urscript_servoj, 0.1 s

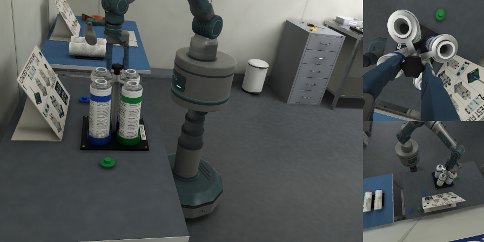R joints -23 42 75 0 62 122, 638 259 1073, 1 0 -100, 99 -14 1, 48. Torso joints 254. Base. Camera 1080 1515 1584, -48 -74 -48, -87 47 15
servoj([-0.4067, 0.7279, 1.3065, -0.0069, 1.0904, 2.1229])
rq_move(120)
set_torso([0.254])
set_base([0.000, 0.000, 0.0000])

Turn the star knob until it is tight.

servoj([-0.4089, 0.7231, 1.3139, -0.0078, 1.0892, 2.1613])
rq_move(148)
